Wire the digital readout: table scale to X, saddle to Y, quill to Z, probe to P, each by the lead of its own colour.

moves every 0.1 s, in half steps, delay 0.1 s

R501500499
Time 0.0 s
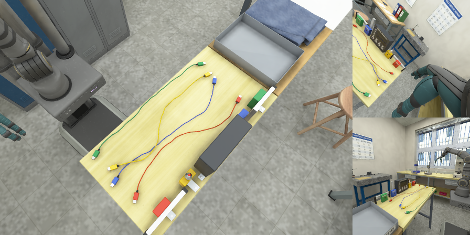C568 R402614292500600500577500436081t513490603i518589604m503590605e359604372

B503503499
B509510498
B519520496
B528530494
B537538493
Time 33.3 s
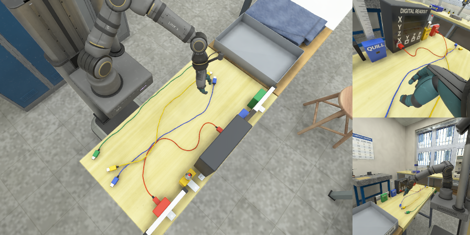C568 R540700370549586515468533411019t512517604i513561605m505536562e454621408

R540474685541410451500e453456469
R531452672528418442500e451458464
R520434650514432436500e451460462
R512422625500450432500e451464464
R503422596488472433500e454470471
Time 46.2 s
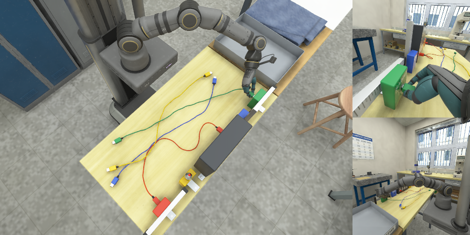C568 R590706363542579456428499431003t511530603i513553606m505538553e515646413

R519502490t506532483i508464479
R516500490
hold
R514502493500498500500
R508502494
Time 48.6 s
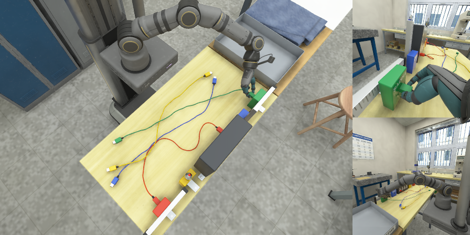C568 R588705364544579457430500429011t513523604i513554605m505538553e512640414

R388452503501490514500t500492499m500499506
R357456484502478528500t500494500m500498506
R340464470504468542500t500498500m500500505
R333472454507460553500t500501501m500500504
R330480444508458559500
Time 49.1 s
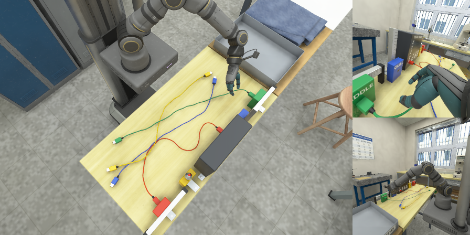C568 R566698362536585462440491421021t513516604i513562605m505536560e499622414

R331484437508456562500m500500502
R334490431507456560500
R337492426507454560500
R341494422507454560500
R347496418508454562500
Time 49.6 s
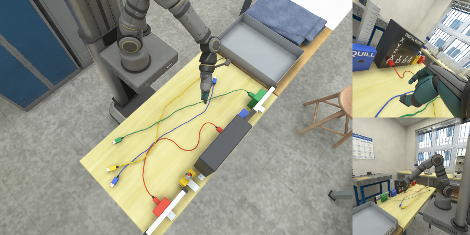C568 R529695348506596474477476406019t513517605i513562605m505536562e473606406

R351498414508456562500
R354502409507456560500
R355502405507456560500
R354504401507454560500
R352506396507454560500
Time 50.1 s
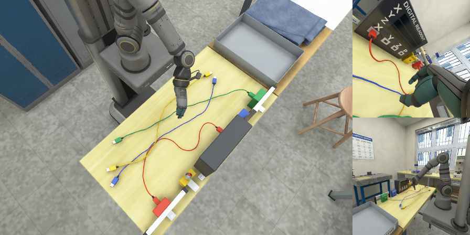C568 R500695331474594476516480403019t513517605i513562605m505536562e459604403

R349508397507454560500
R351512398506456558500
R355516405506460552500
R366522414504468542500
R393528434502478528500e549510463
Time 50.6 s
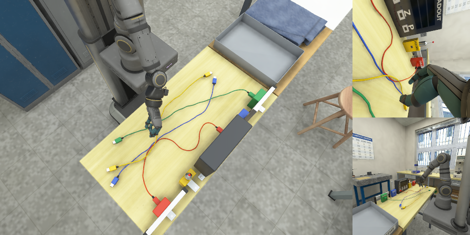C568 R470697311450580468548495412019t513517605i513562605m505536562e459604400

R422532456501488517500
R457526477
hold
hold
hold
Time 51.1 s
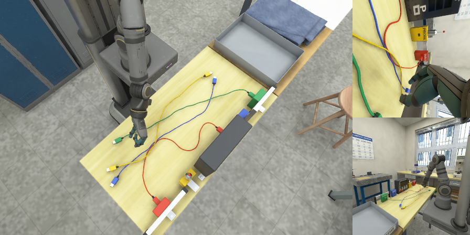C568 R460702305445577466552500415019t513517605i513562605m505536562e465606395

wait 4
R503500500
hold
hold
hold
R500500500 B499500500
B490498500
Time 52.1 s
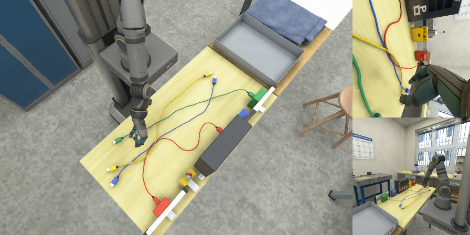C568 R460702305445577466552500415019t513517605i513562605m505536562e466606395

B476495500
B464493500
B463493499
B473495499
hold
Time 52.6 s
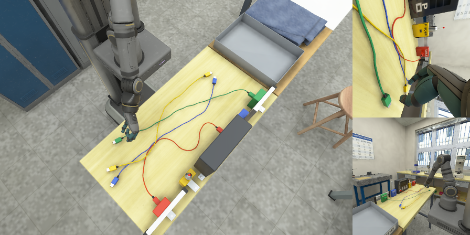C568 R448701313446577466552499415019t513517605i513562605m505536562e453606402

hold
hold
hold
hold
hold
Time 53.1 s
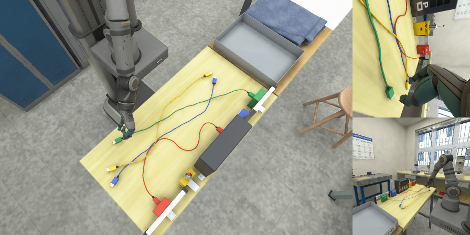C568 R448702313445577466552500415019t513517605i513562605m505536562e453606402

hold
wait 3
R491514495
R484532492
R475550489502502501500
R475558487
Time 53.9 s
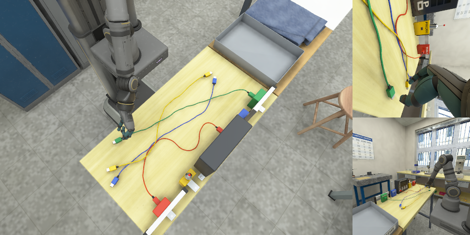C568 R446704313445577466552500415019t513517605i513562605m505536562e455607399

R476554488
R481546489
R485534493
R490528494
R494518495
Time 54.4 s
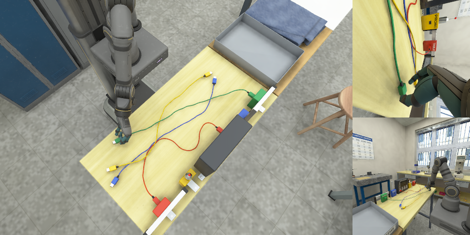C568 R442713311445576467551500414019t513517605i513562605m505536562e459611390

hold
hold
hold
hold
R499500502t500506500i500495500
R499502502
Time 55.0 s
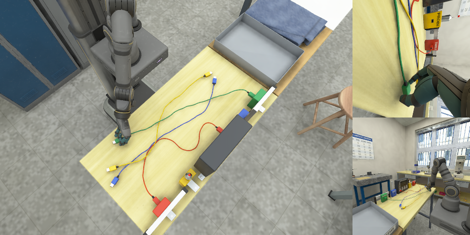C568 R441715310445577467551500414018t513518605i513561606m505536562e459612389

Ri500495500
Rt500505500i500494500
R500500500t500505500i500495500
Ri500494500
Rt500505500i500494500
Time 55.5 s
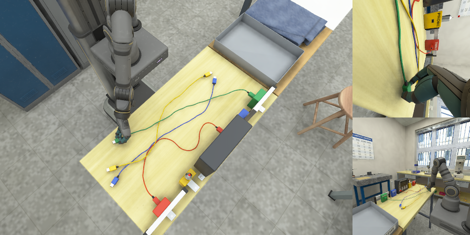C568 R441716311445577467551500414007t513525605i513554606m505536562e459612389

R502498501t500505498i500494498
R507486504t501510496i502490496m500500498
R518470507500498500500t501514495i502486495m500500497
R537446512500490500500i502487495
R557430519500476500500t501514496m500500497
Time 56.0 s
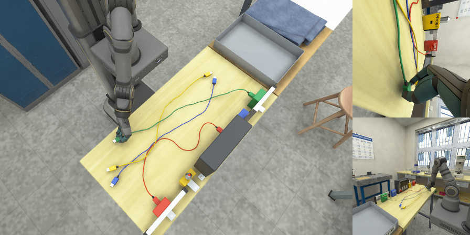C568 R443712311445576466552500415005t513526604i513552605m505536560e458610393

R580426523500456500500m500500497
R597434524500438500500
R610448527500426500500
R617462528500420500500m500500497
R621474530500420500500
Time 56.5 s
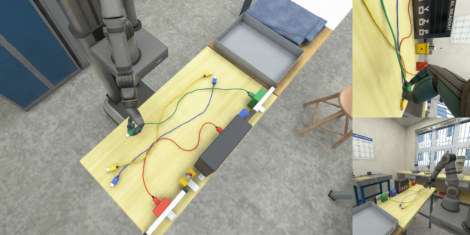C568 R462700315462576448581500441005t513526604i513552605m506537556e446604405

R622484532500418500500
R624492533501418498500m500501498
R625498534501418498500
R624504533503418500500
R623508530503418500500
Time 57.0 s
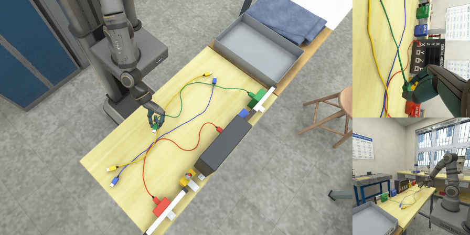C568 R484697320491576435599500486006t513526604i513552605m506538553e446604406

R621512523503418500500
R622514516503418500500
R621518508501418498500
R622522501500418500500
R623528491500422500500
